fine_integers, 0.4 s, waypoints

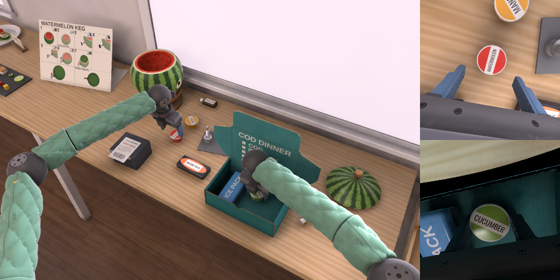R 862 -27 23, 17 -2 -98, -8 -100 0, 57. L 965 399 71, 17 -1 -99, -7 -100 0, 82. Base. Camera 136 -271 1095, 60 35 -72, 47 -88 -5
86192,-2727,2312,31180,-1195,2758,5717,96483,39887,7116,31198,-1129,2695,8163,0,0,0

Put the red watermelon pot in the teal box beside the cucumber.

86151,-2645,1958,31158,-1180,2793,6816,96429,39827,7156,31202,-1132,2687,8163,-17,16,-1
